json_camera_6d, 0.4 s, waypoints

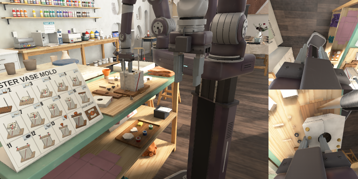R -47 -116 1251, 4 94 33, 84 15 -52, 39. L 143 -28 515, 3 94 35, -76 -20 62, 42. Base. Camera 1307, -3 -94 -34
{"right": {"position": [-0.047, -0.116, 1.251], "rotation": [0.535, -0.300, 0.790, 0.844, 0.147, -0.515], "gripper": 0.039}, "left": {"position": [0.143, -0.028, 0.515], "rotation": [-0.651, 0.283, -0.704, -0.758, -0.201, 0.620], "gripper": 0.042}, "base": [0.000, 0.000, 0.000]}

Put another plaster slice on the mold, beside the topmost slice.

{"right": {"position": [-0.047, -0.112, 1.251], "rotation": [0.535, -0.300, 0.790, 0.844, 0.148, -0.515], "gripper": 0.032}, "left": {"position": [0.144, -0.029, 0.515], "rotation": [-0.657, 0.280, -0.700, -0.753, -0.202, 0.626], "gripper": 0.042}, "base": [0.000, 0.000, 0.000]}
